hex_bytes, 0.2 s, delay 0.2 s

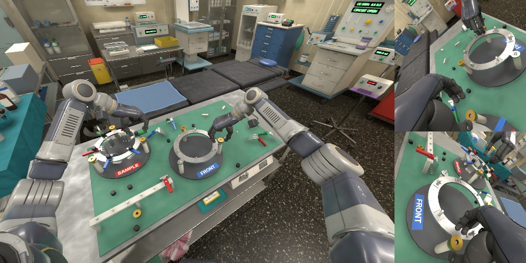R 106 497 477, 0 100 0, -100 0 1, 39, tips 15 19 124, 24 74 125, 6 74 125, -10 40 66, -21 39 60. L -250 427 460, 0 100 0, -82 0 -58, 40, tips 15 -19 124, 24 -74 125, 6 -74 125, -10 -40 66, -22 -39 60. Base. Camera 606, 0 68 73, 100 0 0

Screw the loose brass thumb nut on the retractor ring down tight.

8017F780B800800800B688008008008007E08008007DF802800800800800800800800800800800800800967800800800800800800800800800800800800800800800800800800
